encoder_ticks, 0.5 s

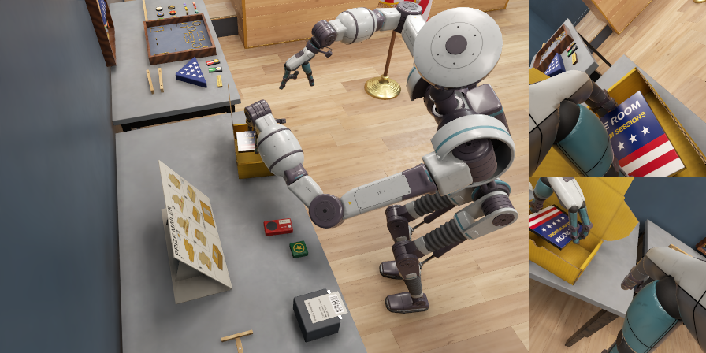R joints 65 91 -28 124 78 -61 28, 611 -435 205, 0 0 -100, 99 17 0, 83, tips 21 -14 152, 22 124 154, 8 54 93. L joints 93 10 -54 83 64 -77 -25, 785 -183 106, 13 2 -99, -16 99 0, 119, tips 22 18 150, 30 -124 155, 6 -122 155. Torso joints 379. Base. Camera 675 1175 1303, 4 -69 -72, -100 -3 -2
2785,3084,1734,3458,2935,1358,2361,83,21,-14,152,22,124,154,8,54,93,3105,2157,1434,2996,2780,1175,1760,119,22,18,150,30,-124,155,6,-122,155,379,0,0,2048

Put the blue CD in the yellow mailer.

2784,3084,1733,3458,2935,1359,2361,83,21,-14,152,22,129,152,8,55,94,3063,2163,1406,2977,2760,1231,1732,106,20,2,153,29,-108,158,6,-113,155,379,0,0,2048
